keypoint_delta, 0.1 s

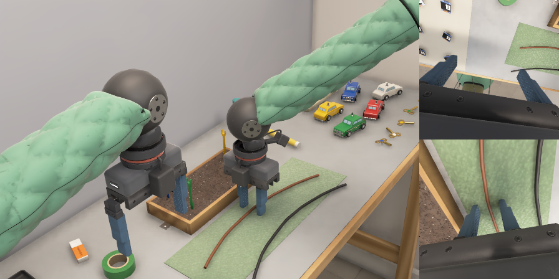R 47 656 853, 1 100 -1, 74 -1 -67, 36. L -119 482 592, 0 100 0, 64 0 77, 110. Camera 670, -3 50 87, 100 7 0

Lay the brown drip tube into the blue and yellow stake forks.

R500502500497500502504500496 L500500500
